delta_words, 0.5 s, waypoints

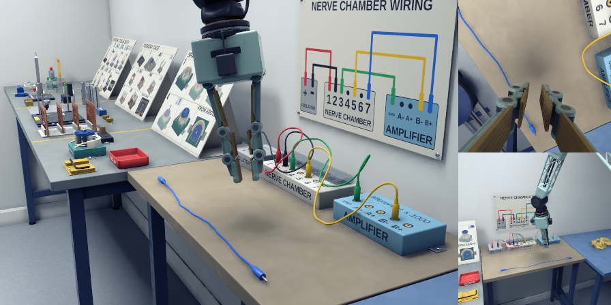R 27 285 914, 14 97 -18, 98 -16 -11, 22. Camera 405, 0 27 96, 100 1 0

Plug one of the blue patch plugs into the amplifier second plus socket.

R left 9 down 31 near 71 tipnear 29 ccw 21
